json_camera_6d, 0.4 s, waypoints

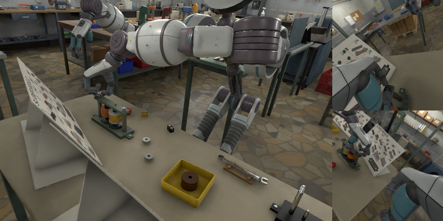R -416 -286 1145, -6 88 47, -37 41 -83, 44, tips 21 26 153, 30 90 155, 6 90 154. L -276 -59 933, -6 88 47, 100 6 1, 5, tips 24 -40 133, 26 -77 135, 9 -54 92. Base. Camera 514, 7 -88 -47
{"right": {"position": [-0.416, -0.286, 1.145], "rotation": [0.926, 0.227, -0.303, -0.373, 0.412, -0.831], "gripper": 0.044, "thumb": [0.021, 0.026, 0.153], "index": [0.030, 0.090, 0.155], "middle": [0.006, 0.090, 0.154]}, "left": {"position": [-0.276, -0.059, 0.933], "rotation": [0.024, -0.469, 0.883, 0.998, 0.065, 0.007], "gripper": 0.005, "thumb": [0.024, -0.040, 0.133], "index": [0.026, -0.077, 0.135], "middle": [0.009, -0.054, 0.092]}, "base": [0.000, 0.000, 0.000]}

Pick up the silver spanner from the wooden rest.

{"right": {"position": [-0.416, -0.285, 1.144], "rotation": [0.926, 0.227, -0.303, -0.373, 0.413, -0.831], "gripper": 0.044, "thumb": [0.021, 0.026, 0.153], "index": [0.030, 0.090, 0.155], "middle": [0.006, 0.090, 0.154]}, "left": {"position": [-0.275, -0.058, 0.932], "rotation": [-0.649, -0.389, 0.654, 0.758, -0.258, 0.599], "gripper": 0.005, "thumb": [0.024, -0.040, 0.133], "index": [0.026, -0.077, 0.135], "middle": [0.009, -0.054, 0.093]}, "base": [0.000, 0.000, 0.000]}
